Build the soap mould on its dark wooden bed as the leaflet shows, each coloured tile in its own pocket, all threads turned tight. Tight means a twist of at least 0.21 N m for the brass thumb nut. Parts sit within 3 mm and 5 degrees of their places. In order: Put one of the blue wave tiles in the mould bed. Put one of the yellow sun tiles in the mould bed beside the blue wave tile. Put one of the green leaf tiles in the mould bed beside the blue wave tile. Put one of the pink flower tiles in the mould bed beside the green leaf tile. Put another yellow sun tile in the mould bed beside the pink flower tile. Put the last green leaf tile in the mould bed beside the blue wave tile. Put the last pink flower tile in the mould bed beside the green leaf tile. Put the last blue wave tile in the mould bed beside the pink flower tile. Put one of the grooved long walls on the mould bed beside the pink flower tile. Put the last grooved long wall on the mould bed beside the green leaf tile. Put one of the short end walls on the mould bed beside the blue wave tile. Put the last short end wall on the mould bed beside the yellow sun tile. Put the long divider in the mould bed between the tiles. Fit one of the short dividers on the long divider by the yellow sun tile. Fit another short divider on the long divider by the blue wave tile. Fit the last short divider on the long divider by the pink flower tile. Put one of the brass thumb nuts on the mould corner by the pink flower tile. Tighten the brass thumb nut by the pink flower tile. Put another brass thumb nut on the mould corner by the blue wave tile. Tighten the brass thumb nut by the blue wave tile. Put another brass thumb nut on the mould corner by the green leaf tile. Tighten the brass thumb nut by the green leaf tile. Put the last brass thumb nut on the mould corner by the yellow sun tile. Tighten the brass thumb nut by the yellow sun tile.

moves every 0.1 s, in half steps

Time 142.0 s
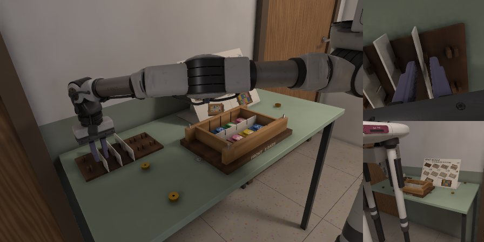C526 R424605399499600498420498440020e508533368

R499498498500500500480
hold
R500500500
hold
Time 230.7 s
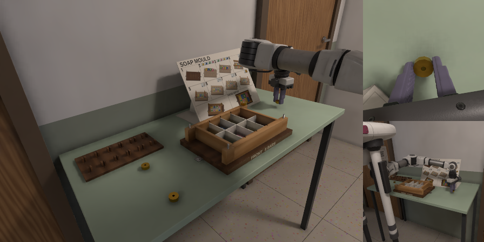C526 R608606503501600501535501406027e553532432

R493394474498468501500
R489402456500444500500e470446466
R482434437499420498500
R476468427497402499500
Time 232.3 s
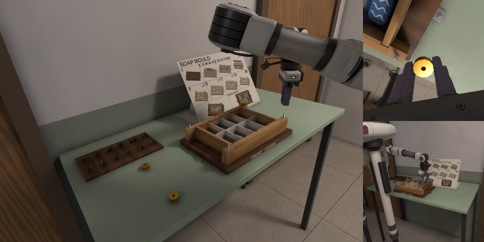C526 R590586447500600501519499598027e525509384

R485504451500434500500e495478450
R489504463500450500500
R491508475500468500500
R495510487497482499500
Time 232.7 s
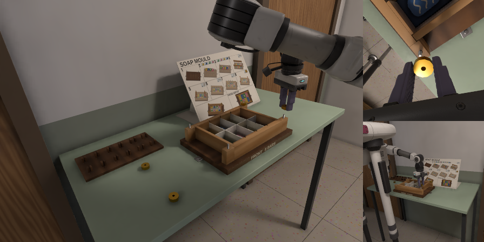C526 R587587437501600501473499596027e524506375

R497506495498490501500
R499502498500496500500
hold
hold
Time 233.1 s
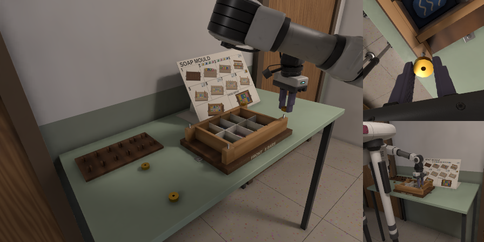C526 R587588436501600501469500595027e524506374

R497502499
R495506498
hold
hold
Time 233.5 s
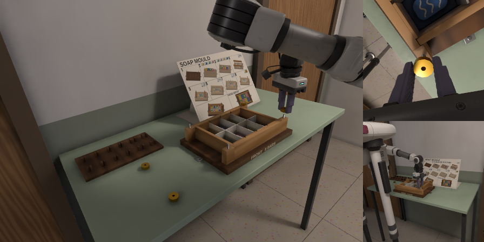C526 R586589436501600501469500595027e524506374

hold
R500502500
R500508500
R500512500
R501512502
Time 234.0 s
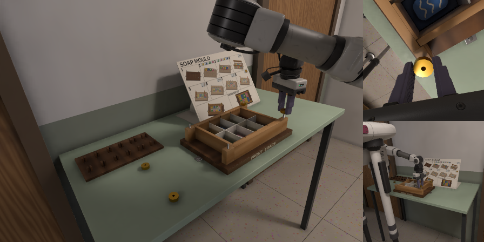C526 R586590436501600500469500595027e524507374

R501510502
R500510500
R500512500
R500512500
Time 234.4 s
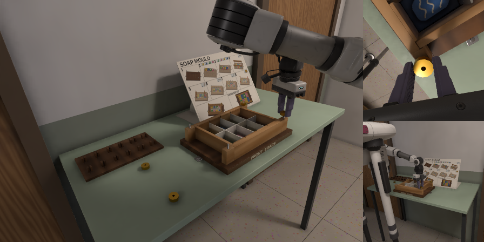C526 R586592436501600500469500595027e524508375

R500512500
R500512500
R500510500
hold
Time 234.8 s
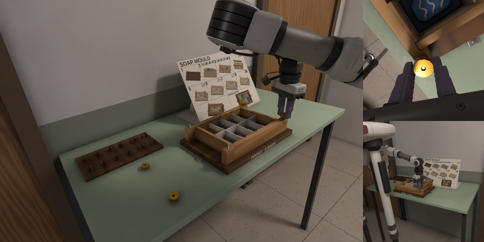C526 R586594436501600500469500595027e524508376

R498500501
hold
hold
hold
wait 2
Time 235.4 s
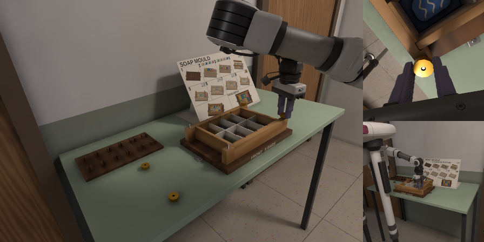C526 R586594436501600500469500595027e524508376

R499500503500522500500
R499500503500548500500
R499500503500580500500
R499500503500608500500
